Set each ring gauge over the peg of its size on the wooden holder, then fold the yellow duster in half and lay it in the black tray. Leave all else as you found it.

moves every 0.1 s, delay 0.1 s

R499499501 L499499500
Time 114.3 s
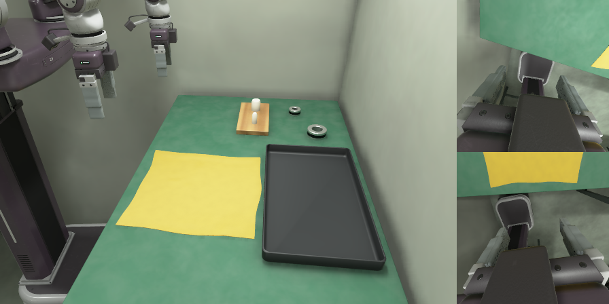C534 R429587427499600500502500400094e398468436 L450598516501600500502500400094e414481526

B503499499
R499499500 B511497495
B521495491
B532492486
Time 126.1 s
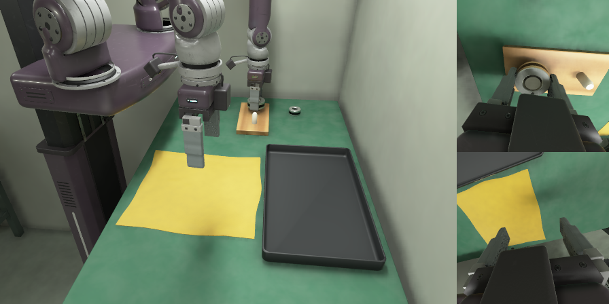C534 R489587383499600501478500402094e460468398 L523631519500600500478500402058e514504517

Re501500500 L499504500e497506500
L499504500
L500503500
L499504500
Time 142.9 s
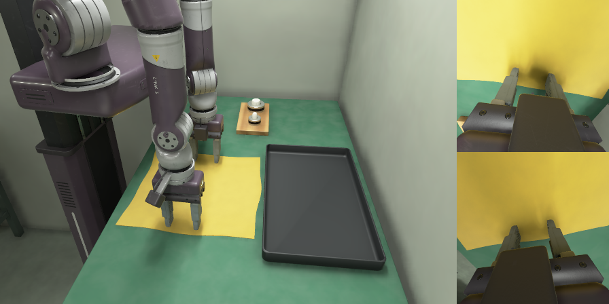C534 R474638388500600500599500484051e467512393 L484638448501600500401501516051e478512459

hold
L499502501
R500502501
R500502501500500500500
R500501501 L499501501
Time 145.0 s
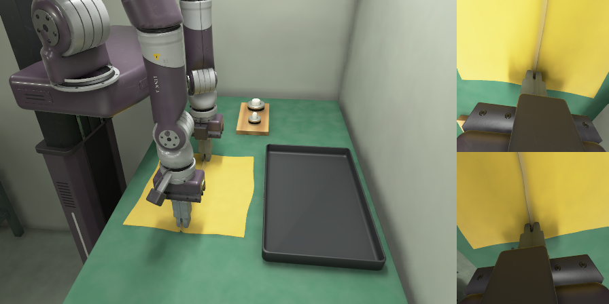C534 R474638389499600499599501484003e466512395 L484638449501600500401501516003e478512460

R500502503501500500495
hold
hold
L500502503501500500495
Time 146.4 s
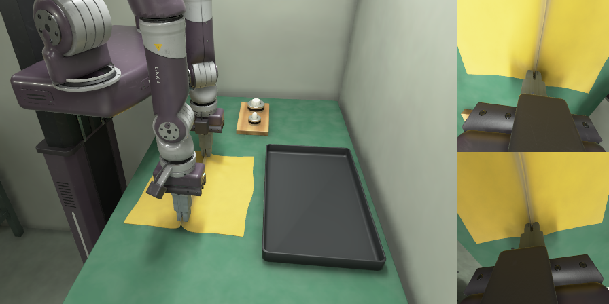C534 R475635389499600500599501484002e467508394 L485634450501600501401501516002e478508461

R502467500 L502467500
R504466500 L504466500
R507463500 L507464500
R509460500 L509462499
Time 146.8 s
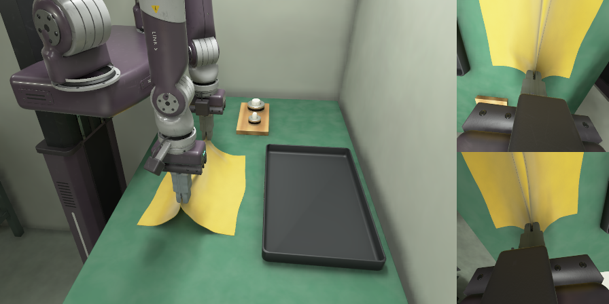C534 R476619389499600500599501484002e468494394 L486619449501600500401501516002e476496465

R510464499 L510465499500500501500
R510470499 L510469499
R510473499 L510472498
R514473498500499499500 L514473497500500499500
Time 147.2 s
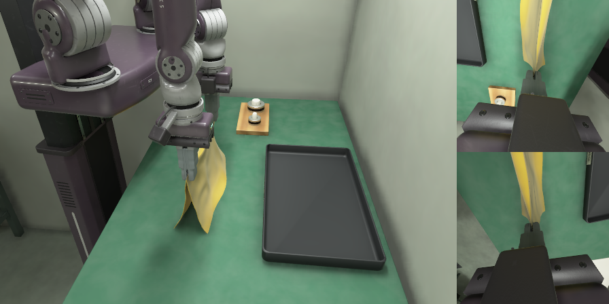C534 R480604388499600500599501484002e472479393 L491604449500600500401500516002e474485473

R525472496500499497500 L525472496500500496500
R539473495500499494500 L538473494499499493500
R550481494500499492500 L547483492499499490500
R555490492499498490500 L552492491499499487500
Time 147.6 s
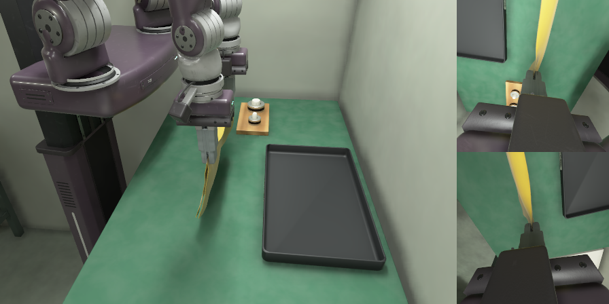C534 R490595386503600499599497484002e470471396 L501594446505600499401505515002e474479478

R557496490499498489500 L554497490498498486500
R558497490499498489500 L554499490498498486500
R557497491499499489500 L553500491498499486500
R556498492499499488500 L553500491498499486500
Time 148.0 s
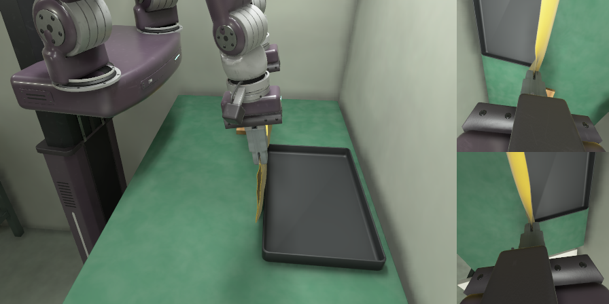C534 R517592381518598499598482487002e475474396 L526592442524597497404524513002e480482476

R555500492498498488500 L552501491498499486500
R554503492498498490500 L550504492498498487500
R549506494499499493500 L546507493499499491500
R543508495500500495500 L541509494499500494500
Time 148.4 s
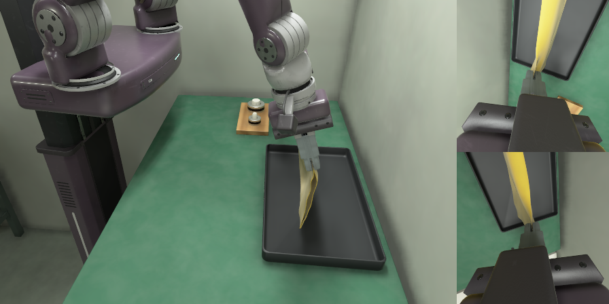C534 R540594377531595497594469490002e483481394 L547594438540591496409540510002e487490474

R539511496 L538512495
R537513497 L536515496
R534514497499500499500 L533515496
R529513498 L529514497
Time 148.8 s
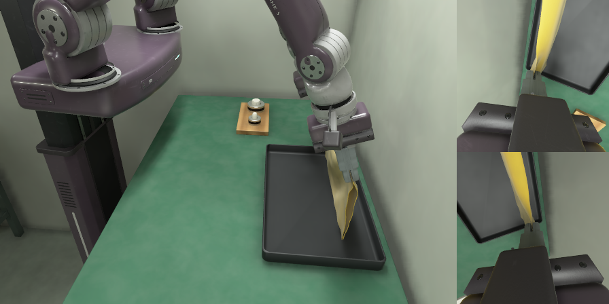C534 R557599376534594498594466490002e492491393 L564599436543590496410543510002e497499471

R521510498 L521511498
R512506499 L512507499
R505502501 L504503500
hold
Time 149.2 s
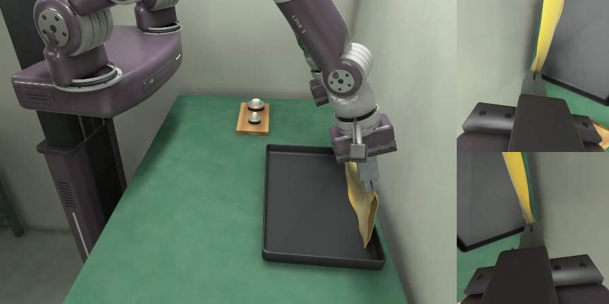C534 R565603375534594497594466490002e497499393 L572603435543590496411544510002e503506469

L499499501
hold
R499500500
hold
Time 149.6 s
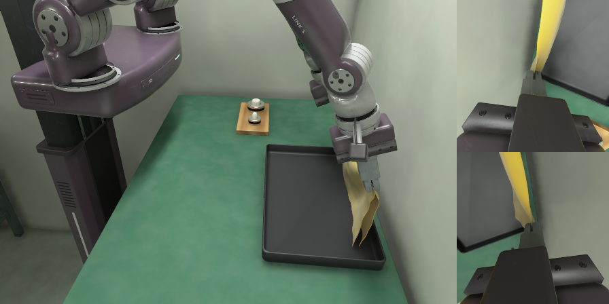C534 R565603375534594497593466490002e498500393 L572604435544590495411544510002e504506469

hold
hold
R498499501 L498500501
R494503501 L493503501
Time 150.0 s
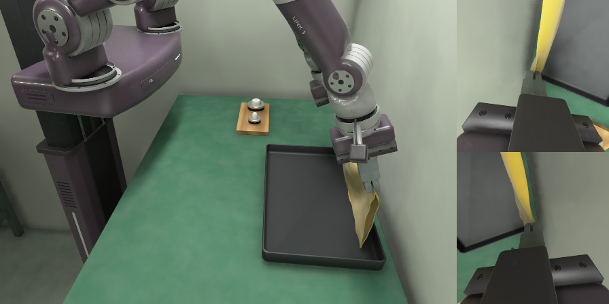C534 R565603374534594497593466490002e498500393 L572604435544590495411544510002e504506469

R488508502 L487508501
R481514502 L481513502
R476517502 L476517503
R474519503 L474518504
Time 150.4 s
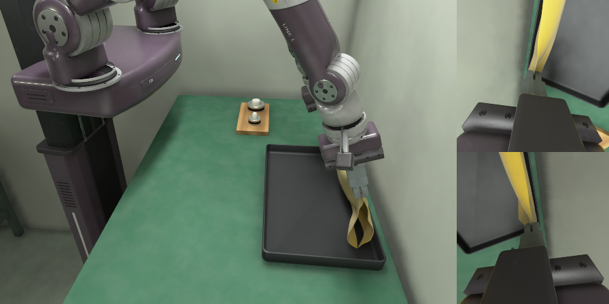C534 R561607375534594497593466490002e497500392 L567607435544590495411544510002e502507469

R474519503 L474518503
R474520502 L474519503
R475520502 L475519503
R477519502499500500500 L477518503
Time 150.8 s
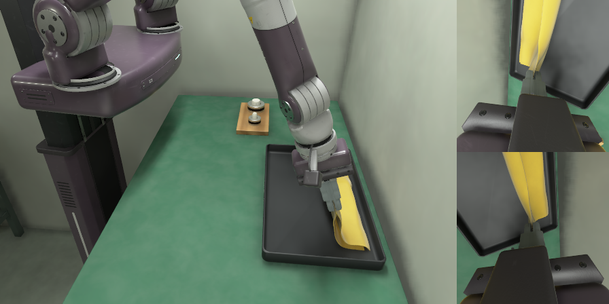C534 R549617376534594497593466490002e495502391 L555617436543590495411544510002e496511468

R478518503 L479517503
R478517503 L481516503
R479518503 L481517503
R480518504 L481517503
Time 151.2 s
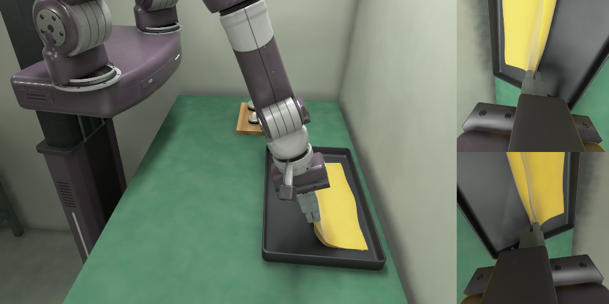C534 R540624376534594496593466490002e489508392 L547624437543590495410543510002e492516469

R481517504 L481516503
R483514503 L484514503
R486511502 L488510503
R492506501 L493505502
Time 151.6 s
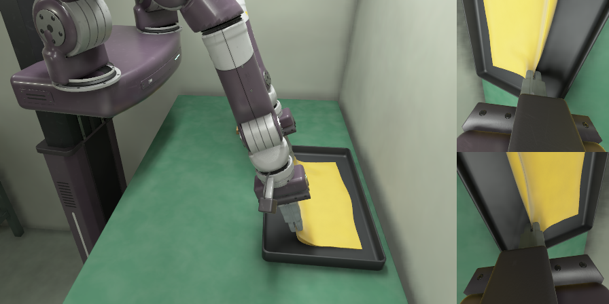C534 R533631377534594496593466490002e483515393 L540630437543590495410543510002e487521469

hold
hold
hold
R500499501500500500528 L499499501500499499528
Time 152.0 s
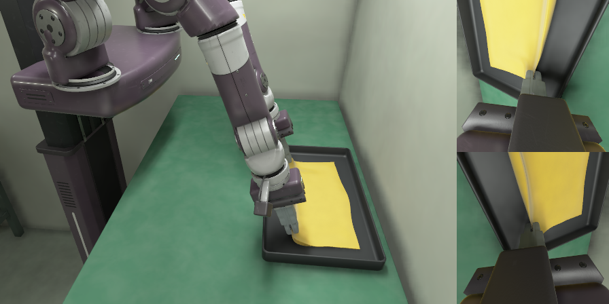C534 R532633377534594496594466490002e481517393 L539632438543590495410543510002e486522469

hold
hold
hold
R497494501 L498495501
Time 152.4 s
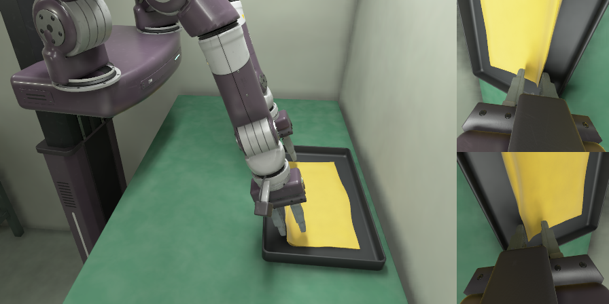C534 R532633377534594496594466490030e481517393 L539632438544590496411544509030e486523469

R494486502 L494488501
R490478502 L489479502
R487473503e485478504 L485474503e495488503
R482468503 L481469503
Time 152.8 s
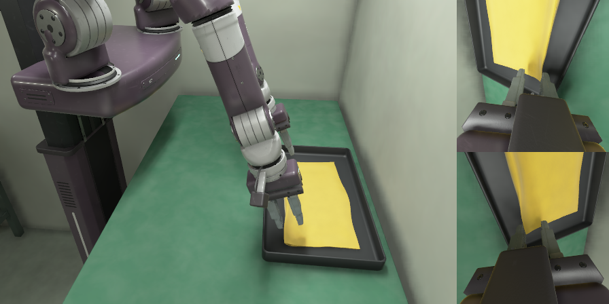C534 R529626377534594496593466490030e479512394 L536626438544590496411544509030e484519470

R476462504 L475462504
R472459504 L473459504
R472460504 L473460504500500501500
R476467503e472473509 L477466504
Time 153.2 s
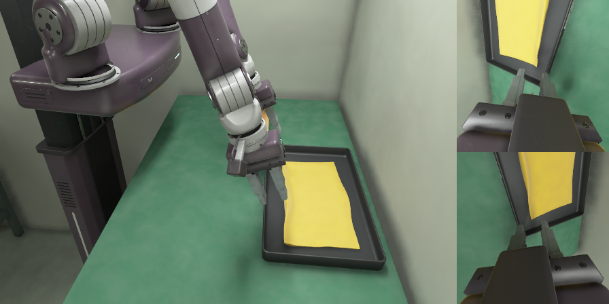C534 R520610379535594496593465490030e468499397 L526610439544590495411545509030e475505475

R484477502 L484477503
R490487501 L491487502
hold
R499499501
